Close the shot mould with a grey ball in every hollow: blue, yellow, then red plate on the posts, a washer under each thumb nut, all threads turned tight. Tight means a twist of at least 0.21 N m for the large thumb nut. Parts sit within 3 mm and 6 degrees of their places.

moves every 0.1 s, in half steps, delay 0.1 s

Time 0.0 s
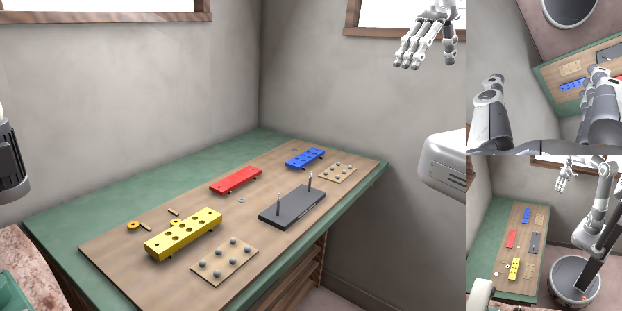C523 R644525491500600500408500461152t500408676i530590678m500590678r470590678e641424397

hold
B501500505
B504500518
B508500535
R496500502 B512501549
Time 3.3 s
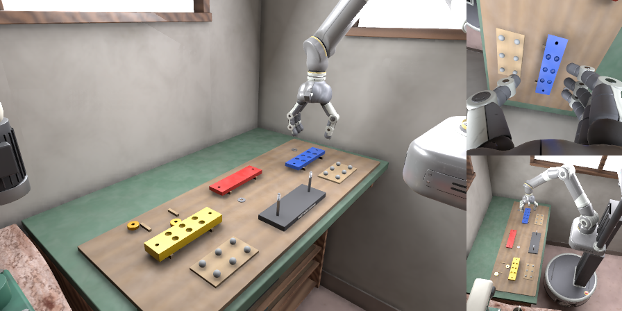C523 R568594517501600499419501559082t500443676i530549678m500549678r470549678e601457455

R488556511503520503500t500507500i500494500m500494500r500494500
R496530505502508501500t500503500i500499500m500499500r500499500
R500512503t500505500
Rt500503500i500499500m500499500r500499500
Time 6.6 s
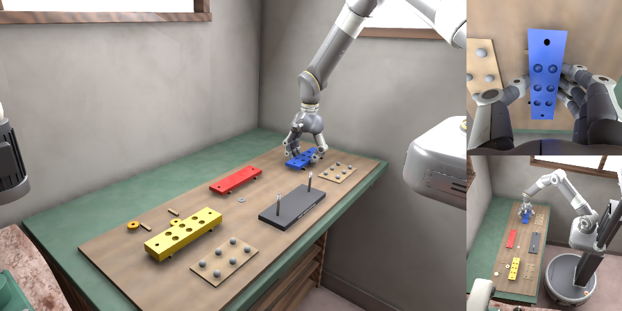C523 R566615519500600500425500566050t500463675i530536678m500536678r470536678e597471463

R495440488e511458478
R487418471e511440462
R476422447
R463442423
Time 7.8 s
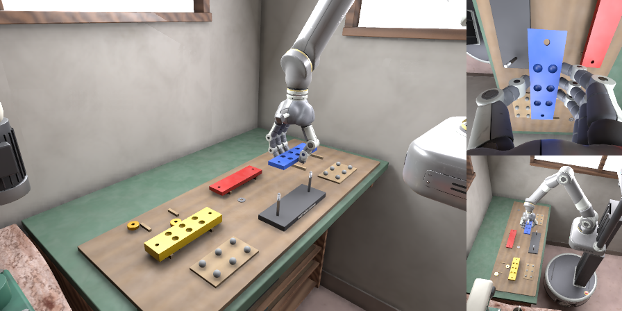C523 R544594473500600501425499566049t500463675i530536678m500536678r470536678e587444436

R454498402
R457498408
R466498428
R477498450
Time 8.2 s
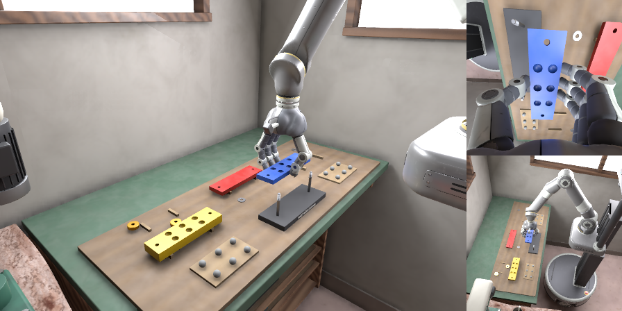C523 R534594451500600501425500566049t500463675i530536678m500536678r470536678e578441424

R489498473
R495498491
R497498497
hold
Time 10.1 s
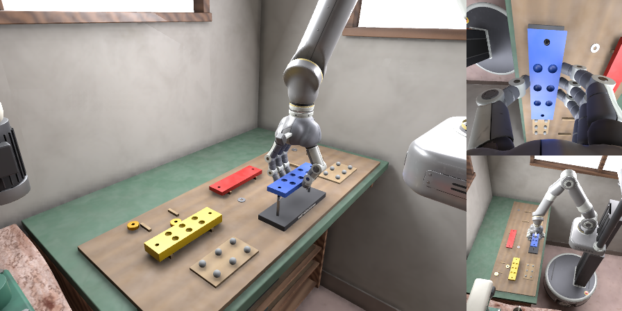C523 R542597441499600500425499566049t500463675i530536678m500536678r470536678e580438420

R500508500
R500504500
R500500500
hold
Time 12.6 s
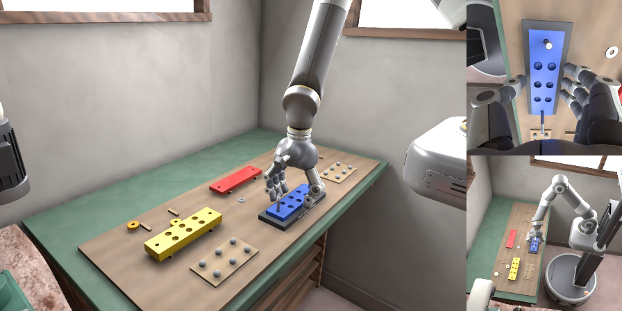C523 R542610441499600501425499566067t500453675i530544678m500544678r470544678e569447425

R500492500
hold
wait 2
Rt500497501i500505501m500503500r500505501
Rt500486504i500519501m500514503r500519501
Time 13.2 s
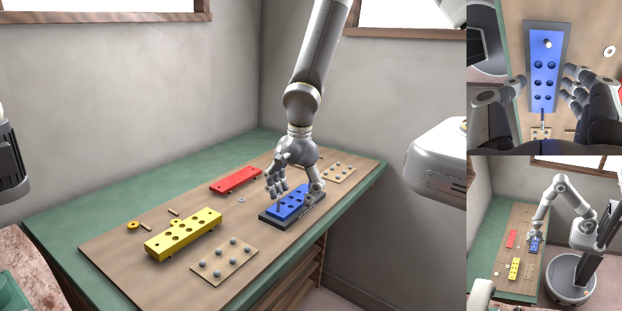C523 R541609441499600501425499566067t500453675i530544678m500544678r470544678e570447425

Rt500470504i500554495m500530503r500554495
Rt500461500i500563486m500539500r500563486
Rt500470498i500550484m500532497r500549484
Ri500526486r500526486
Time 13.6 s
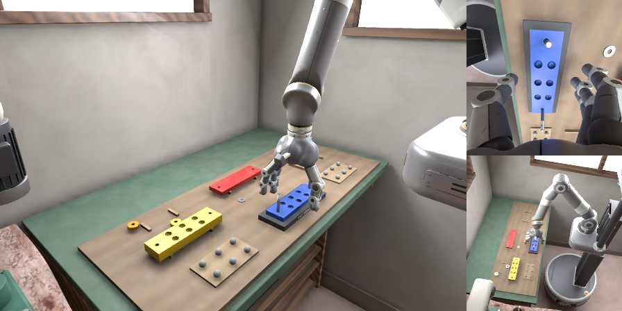C523 R541609441499600501425499566134t500422679i530601672m500579681r470602672e570447425

Rt500489497i500514490r500514490
Rt500494498r500510492
Ri500505496
R500490500t500507500i500507494m500492500
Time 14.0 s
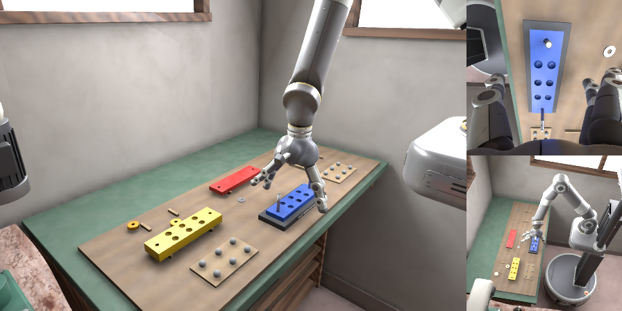C523 R542609441499600501425499566152t500408676i530618663m500590678r470621660e570447425

R500472500500502500500t500512500m500489500
R502446501500506500500t500511499m500490499
R503418503500510500500t500509499i500502498m500490499
R505404507500512500500t500507499m500490499
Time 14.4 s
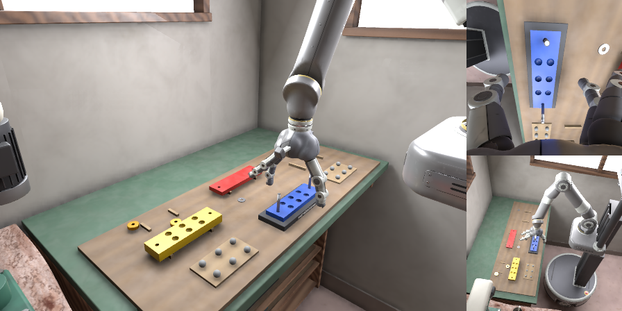C523 R542603441499600501427499568137t500418676i530624658m500579679r470624657e574442422

R510400513498514499500t500507500m500489500
R523418529498516499500t500507500m500488500
R539446553498516499500t500507500m500488500
R554474570498518499500t500508500m500488500
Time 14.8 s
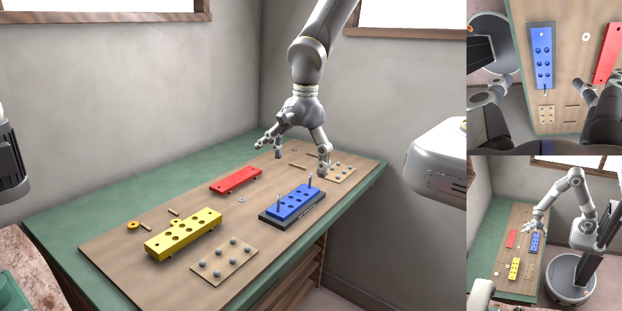C523 R544583444499600502434498575116t500426676i530622659m500566678r470624657e590431413

R560492581498520499500t500508500m500488500
R564500583498520499500t500508500m500488500e526506537
R564500583498520499500t500509500m500488495
R564500583500520500500t500509500m500488489
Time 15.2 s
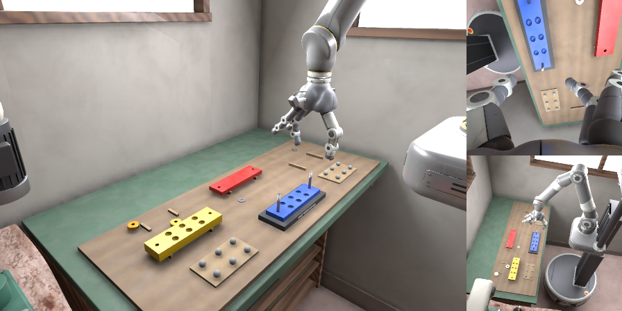C523 R559579463499600500447500585090t500436676i530622659m500549678r470624657e598431419

R563500581500520500500t500510500m500487483
R563502581501520498500t500510500m500489487
R563504581501520498500t500510499m500490493
R562508579500520500500t500511492m500490498
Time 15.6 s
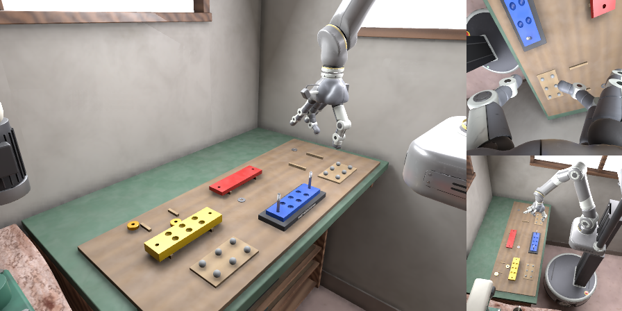C523 R571579479500600500459500591065t500445676i530622659m500534662r470624657e601433425

R562514579500520500500t500512487m500489499
R560526578501520498500t500512484m500495500
R556540574503518500500t500512488m500496500
R550556565503516500500t500509493m500498500
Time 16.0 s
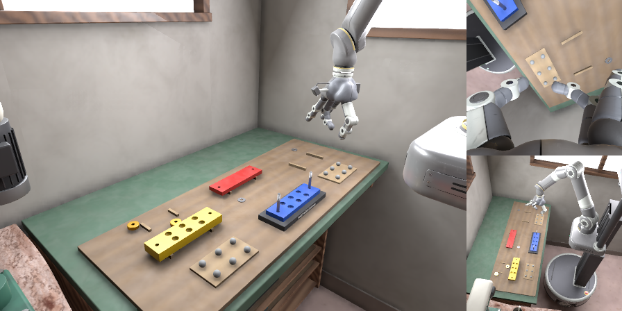C523 R585583497500600499474501596039t500461665i530622659m500523660r470624657e604439436

R544572554501516498500t500507498
R531584541501514498500t500505500
R520590527502512501500t500505501
R510580513503508500500t500503500i500502498m500498499
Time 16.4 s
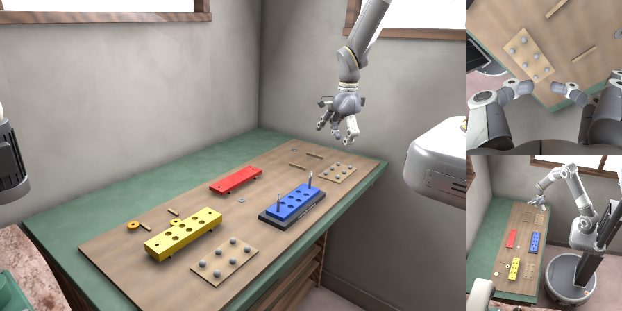C523 R595601510500600499487501599027t500471657i530622659m500521660r470624657e606454454

R503560505503506500500t500508497i500499500m500489495r500496503
R497538500t500502500i500502498m500499500r500500499
R498518499t500506498i500501499m500492497r500497502
R500506497t500501502m500506503r500503498
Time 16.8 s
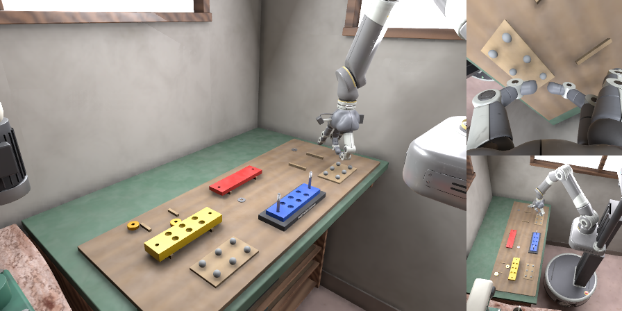C523 R596612511500600499490501600016t500476657i530619662m500516658r470622659e605461458

Rt500501501i500505496m500505502
hold
hold
Ri500502498
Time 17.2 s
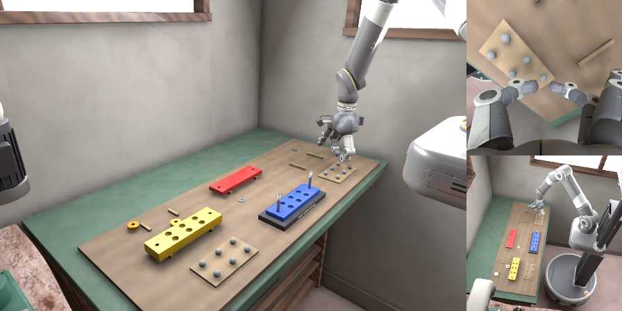C523 R596613511500600500490500600019t500477658i530622659m500520660r470625657e605460458

hold
hold
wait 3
R499510502
R499522502
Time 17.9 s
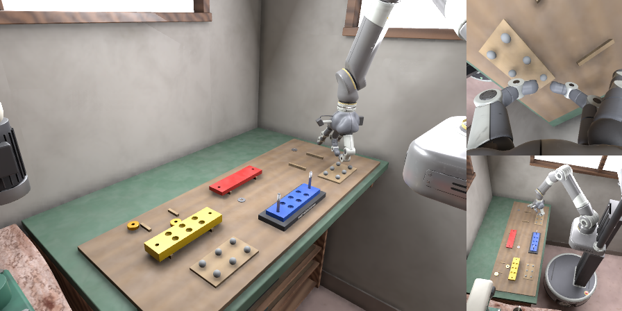C523 R596613511500600500490500600020t500477658i530624657m500520660r470625657e605460458

R500528500
R500528500
R500524500
R500516500
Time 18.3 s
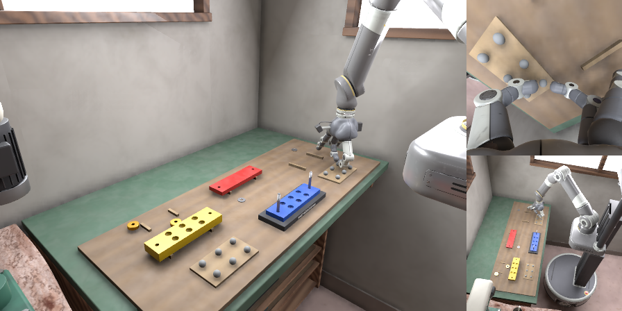C523 R595620511500600500490500600020t500477658i530624657m500520660r470625657e604465462

hold
hold
R500502500t500504501m500496501
Rt500505501
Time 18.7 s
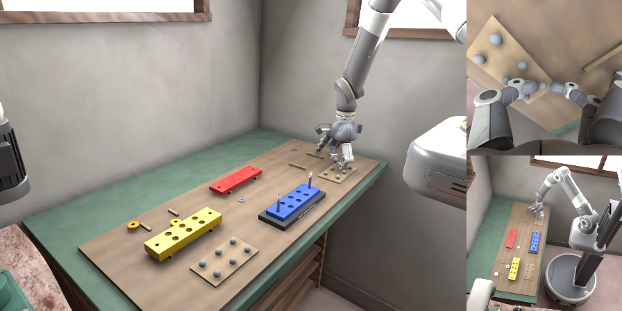C523 R595620511500600500490500600020t500477657i530624657m500520660r470625657e604466462

Rm500495500
Rt500498500m500495500
Rm500495500
Rt500501499m500497498
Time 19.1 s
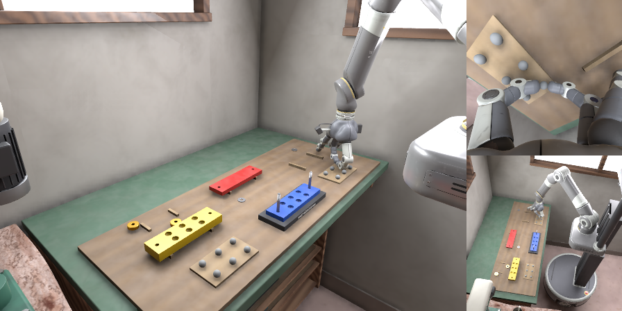C523 R595620511500600500490500600012t500480658i530624657m500515660r470625657e604466462

Rt500507497i500495505m500492495r500497503
Rt500512494i500493506m500486491r500493506
R500500500t500512494i500493506m500485491r500491508
R500488500t500511495i500492506m500484492r500492506
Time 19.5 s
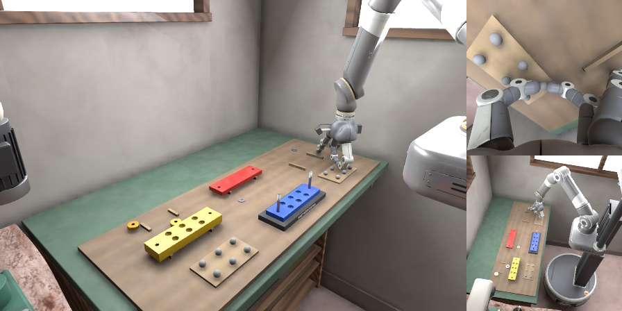C523 R595620511500600500490500600009t500481657i530619662m500514659r470620661e604466462

R498470499t500511495i500492506r500492506
R494442492i500492506m500483491r500494505
R484418482i500492505
R469414462i500493505r500499500
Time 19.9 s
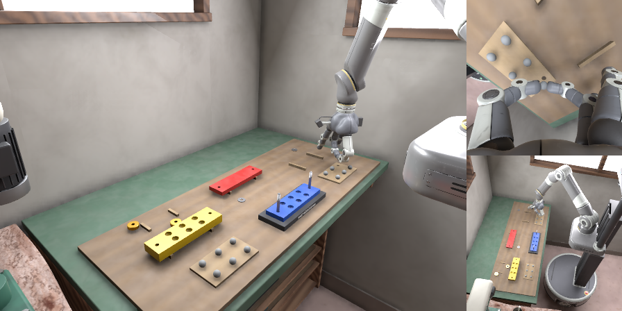C523 R594609509500600500490500600008t500482657i530609669m500514659r470608670e604457455

R453426443i500495503r500498501
R441446430i500496502r500495503
R434462423i500500499r500494503
R431476417i500498501r500495503
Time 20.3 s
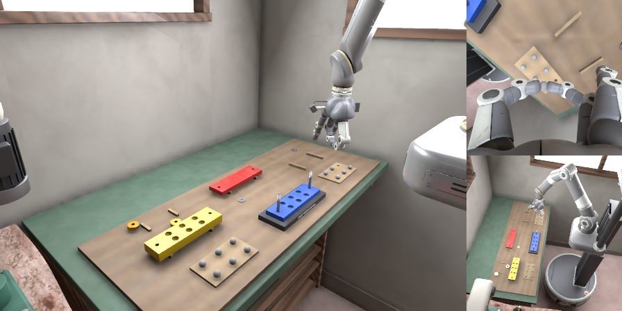C523 R582596495500600501490499600008t500482657i530603673m500514659r470604672e598445441

R429488416i500495502r500496502
R429496416i500494503r500496502
R429498416
R429500416i500495502r500497501
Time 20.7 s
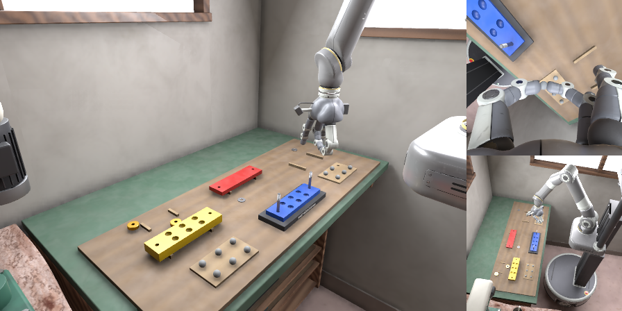C523 R568594478500600500490500600008t500482657i530599674m500514659r470600674e591441433

R429500416e468490463
R428502417r500497501
R429506416
R429512416
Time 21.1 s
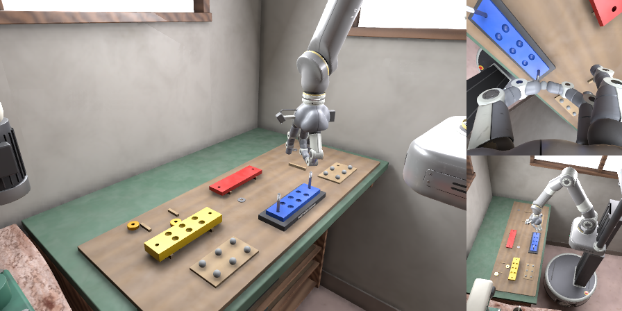C523 R552594460500600500490500600008t500482657i530595676m500514659r470596676e583438424

R431520417
R436536424499500502500
R444552433
R462562455
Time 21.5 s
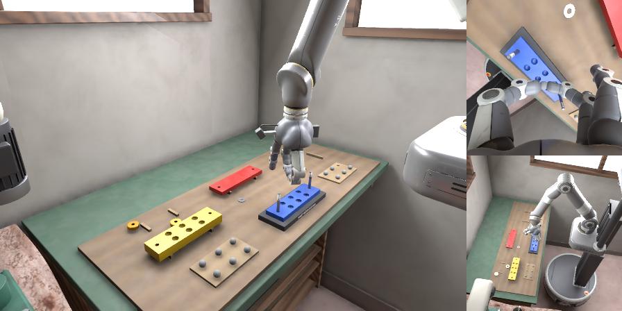C523 R538601442500600500490500600008t500482657i530595676m500514659r470596676e572441417

R482564478
R495548493
R500528500t500508496m500487493r500499500
R502514501t500503499m500495498
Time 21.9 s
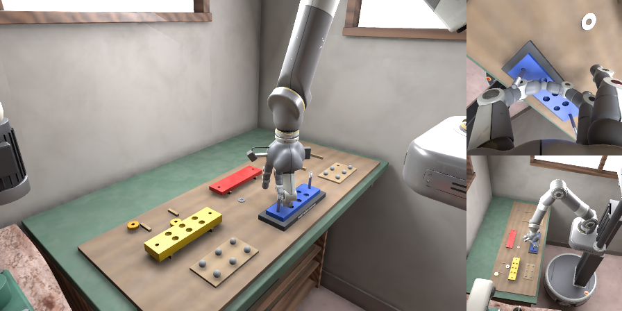C523 R534613438500600500490500600008t500482657i530595676m500514659r470596676e560450418

R500508500t500499500m500501500r500501500
Rt500498500m500502500r500501500
Rt500497499m500503499
Rt500496499m500503499
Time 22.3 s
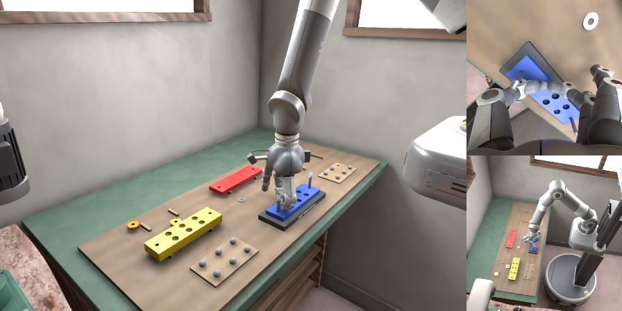C523 R534614438500600500490500600012t500480658i530595676m500516660r470596676e559451420

hold
Rt500498500i500511494m500503500r500511494
Rt500500501i500517491m500502501r500517490
Rt500500501i500517490r500522486
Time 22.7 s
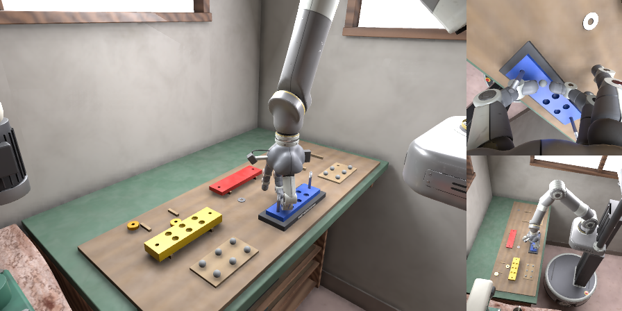C523 R534614438500600500490500600019t500477657i530604672m500520659r470605671e559451420

R502496501i500515490r500517488
R503480500i500513490r500511491
R505462504i500510492r500507495
R520442519i500507495
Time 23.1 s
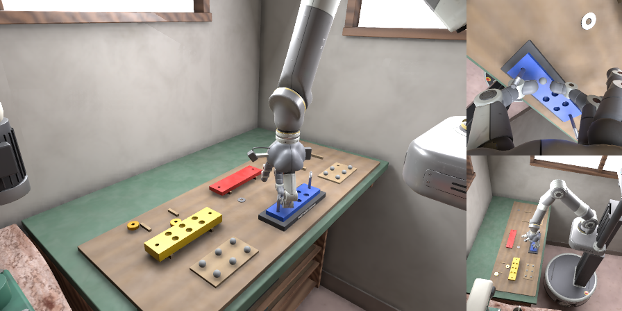C523 R534611438500600500490500600019t500477658i530619661m500520660r470621660e561450419

R541432539i500504497r500502498
R561444555
R570464566r500501499
R574480571
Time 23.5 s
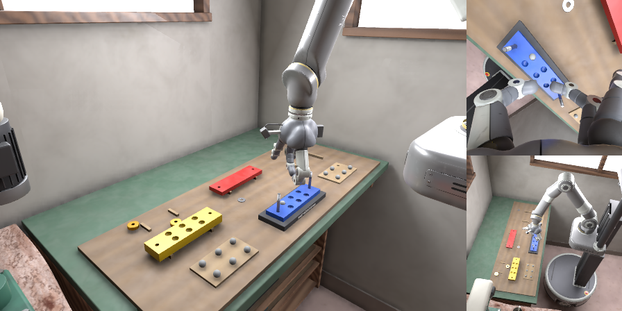C523 R544598447499600500490500600019t500477658i530624657m500520660r470624657e573440418

R575488572
R575494572
R577496574
R578500572
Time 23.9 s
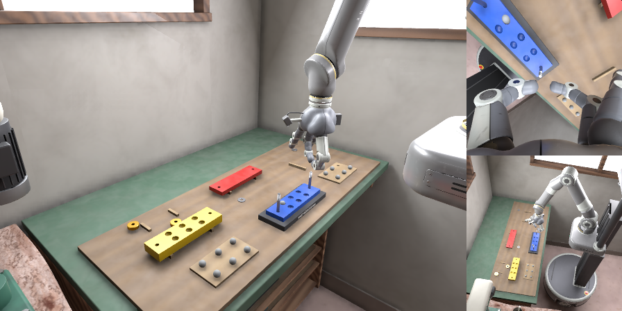C523 R561596463499600500490500600019t500477658i530624657m500520660r470625656e585438426

R577500571
R575500572
R575502572
R575506572
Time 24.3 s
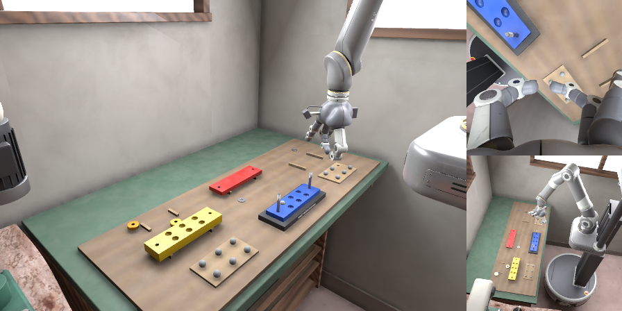C523 R578596479499600500490500600019t500477658i530625657m500520660r470625656e595440434

R575510572
R577516571
R572528567
R563544559
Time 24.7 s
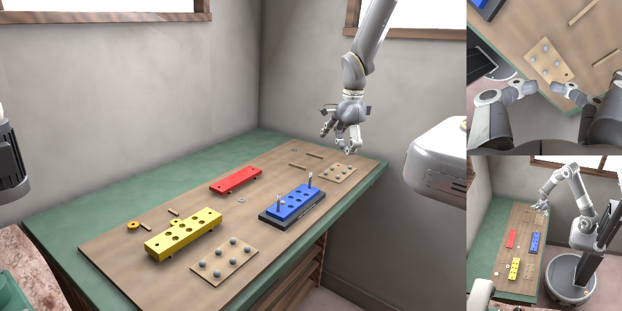C523 R594599495499600499490501600019t500477658i530625657m500520660r470625656e605445444

R549554548
R530550527
R512540510
R503526503
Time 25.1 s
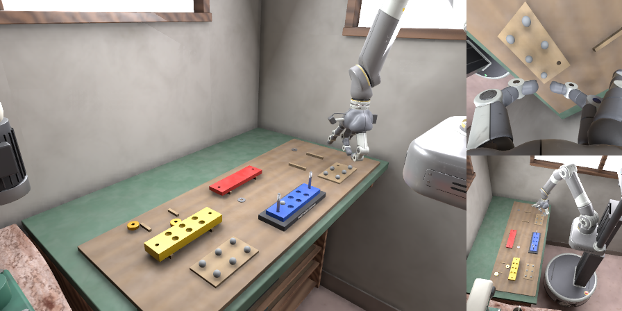C523 R604610503499600499490501600019t500477658i530624657m500520660r470625656e610454454

R500514500
R499506502
hold
hold
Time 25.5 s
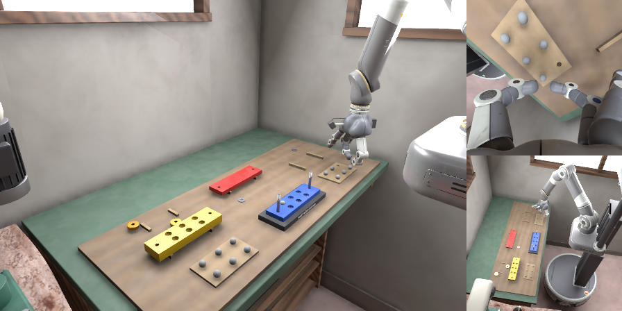C523 R604613504500600500490500600019t500477658i530624657m500520660r470625656e610457457

hold
R501510498
R501520498
R500528500
R499528502
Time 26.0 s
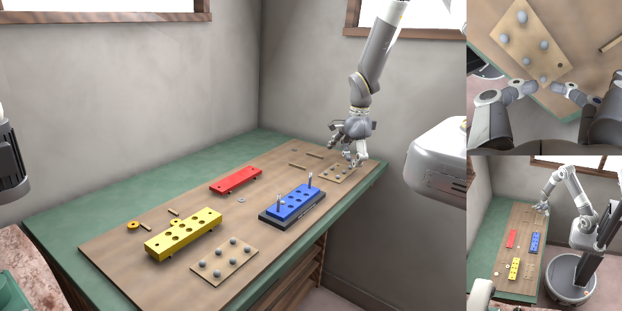C523 R604615503500600500490500600019t500477658i530624657m500520660r470625656e610459458

R500524500
R501514498
R500506500
hold
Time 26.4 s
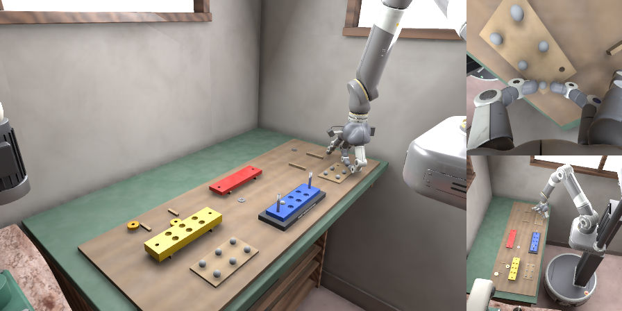C523 R604620504500600500490500600019t500477658i530625657m500520660r470625656e610462460

hold
Rt500504500m500496500
Rt500505500
Rm500496500
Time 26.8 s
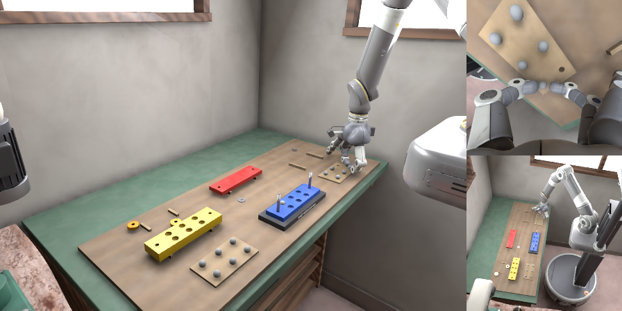C523 R604620504500600500490500600014t500479657i530624657m500517660r470625656e610462460

Rt500498500m500496500
R500502500m500496501
Rt500501500i500499500m500497499r500499501
Rt500507497i500495504m500492495r500494505
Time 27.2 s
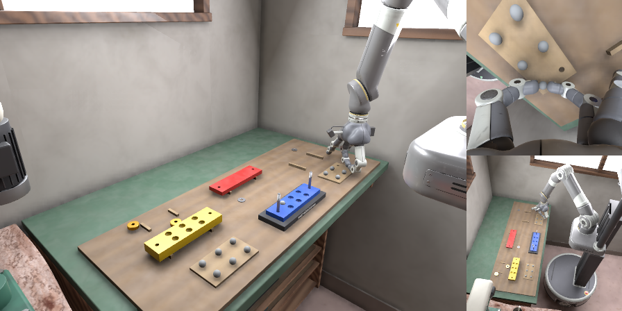C523 R604620504500600500490500600012t500478657i530624657m500514660r470625656e610462460

Rt500512494i500493506m500486491r500493506
R500500500t500512494i500492506m500485491r500492506
R500488500t500512495i500492506m500484492r500492506
R498470499i500492506r500492506
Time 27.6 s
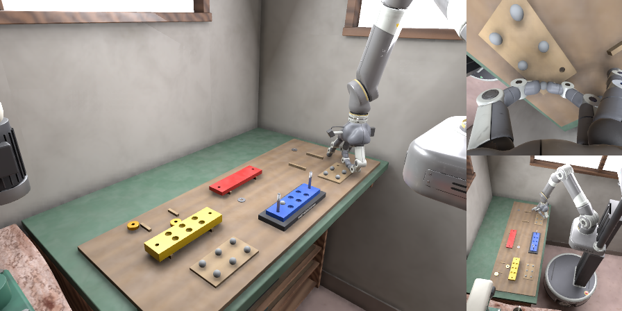C523 R604619504500600500490500600008t500482657i530615664m500514659r470616664e610462460

R492442491i500492505m500483491r500492505e502456466
R484418482i500492505r500492505e499438448
R467414465i500492505r500492505e487432437
R451424447i500492505r500492505e477438434
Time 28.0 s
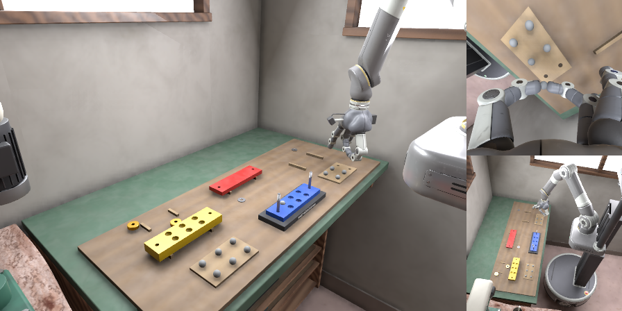C523 R600604499499600501490499600008t500482657i530606670m500514659r470606670e609450450

R438446434i500492504r500492505e468448438
R432462426i500493504r500492504e463460444
R427478422498500499500i500494503e461470450
R424488419
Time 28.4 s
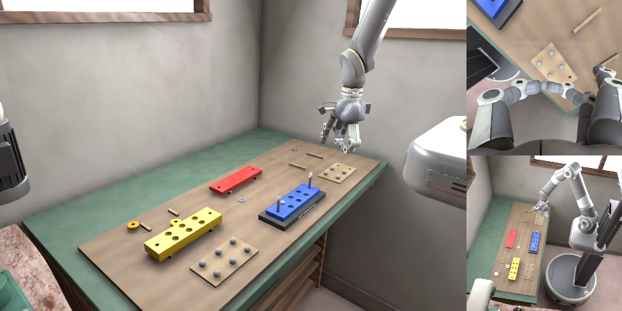C523 R587595486500600501490499600008t500482657i530598675m500514659r470598675e603441439

R424494419r500498501
R425498421
R427500419
R425502418
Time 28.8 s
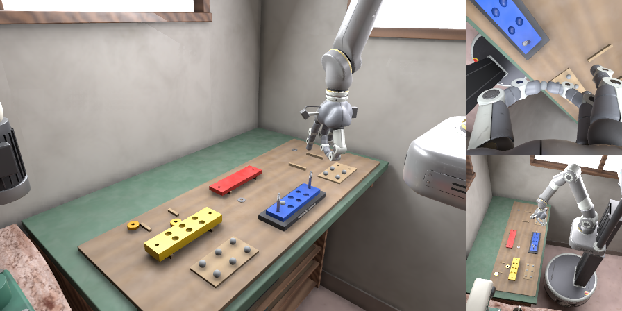C523 R571594468500600501490500600008t500482657i530595676m500514659r470595676e594437429

R424502419
R425506421
R427512422
R428520420
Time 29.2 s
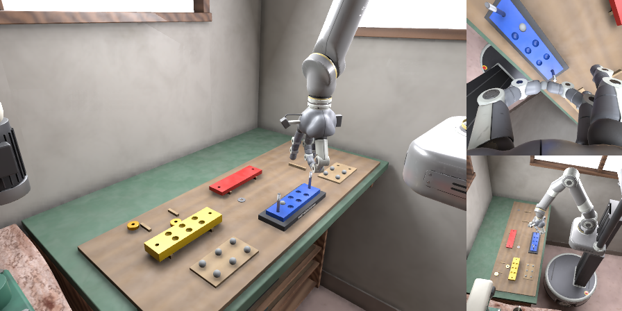C523 R554595450500600500491500600008t500482657i530595676m500514659r470595676e583436420

R432536426
R440552435
R460562457
R481564479
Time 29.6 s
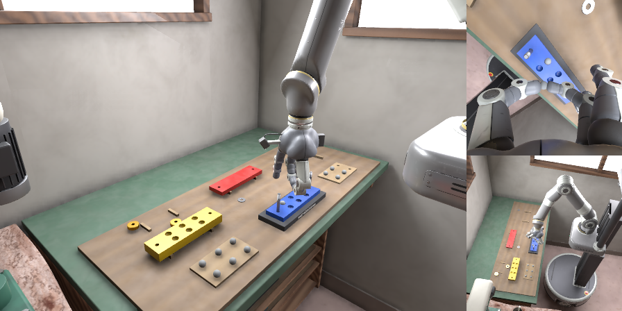C523 R540606434501600500490500600008t500482657i530595676m500514659r470595676e566444414

R495550493
R500530500t500508496m500487493
R499512502t500503499m500495498
R500506500t500499500m500501500
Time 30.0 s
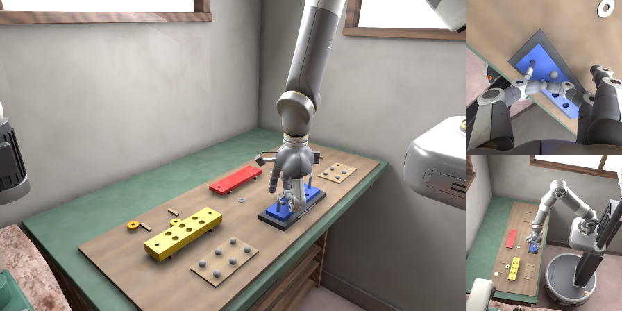C523 R539614433500600500490500600009t500482658i530595676m500514660r470596676e560449418

Rt500498500m500502500
Rt500497499m500503499
Rt500496499m500503499
hold
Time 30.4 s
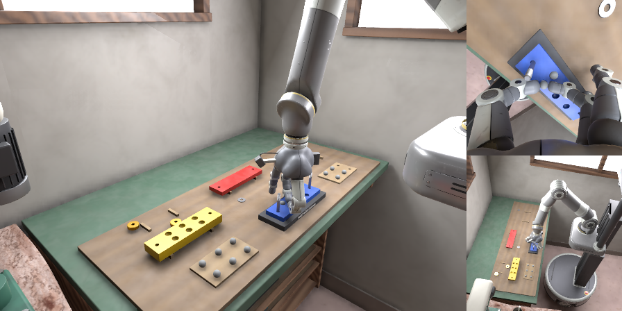C523 R539614433500600500490500600014t500480657i530595676m500517659r470596676e560450418

Rt500498500
R500498500
R502482501r500498501
R505462504
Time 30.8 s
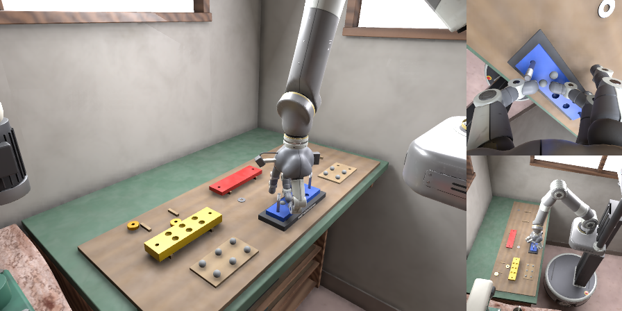C523 R539613433500600500490500600018t500477657i530595676m500519659r470596676e560449418

R518442522i500505497m500501500r500504498
R533432545i500517491m500501501r500517491
R546444567t500500501i500520488r500517491
R555464579i500516490m500501501r500516490
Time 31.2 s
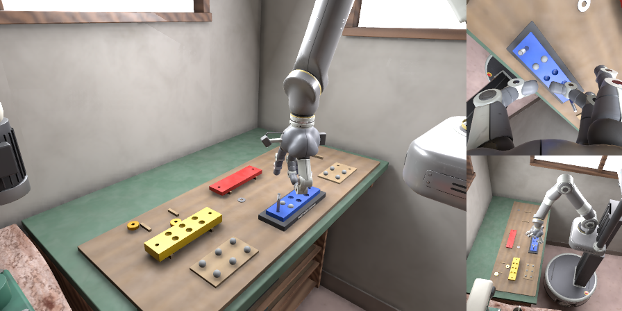C523 R545599442500600500490500600019t500477657i530609669m500520660r470608670e574439417

R558480584i500513490r500512491
R559488585i500510492r500510492
R561492584i500507494r500509493
R562496585
